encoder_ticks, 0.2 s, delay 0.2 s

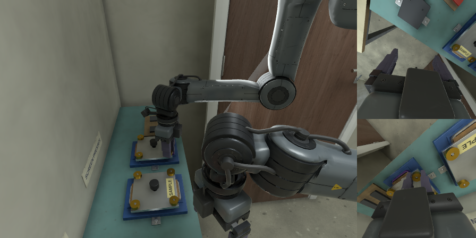R joints -2 -7 39 98 -69 -94 -102, 338 -368 51, 0 0 -100, 75 67 0, 23. L joints 8 -7 -38 92 -3 -103 42, 390 -42 129, 0 0 -100, 0 -100 0, 94. Torso joints 574. Base. Camera 557 123 517, -40 -75 -53, -88 47 -1
2024,1970,2497,3158,1258,974,887,23,2139,1966,1617,3092,2012,881,2521,94,574,0,0,2048

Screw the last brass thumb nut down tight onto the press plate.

1995,1970,2463,3183,1406,984,1104,0,2139,1966,1617,3092,2012,882,2521,94,574,0,0,2048
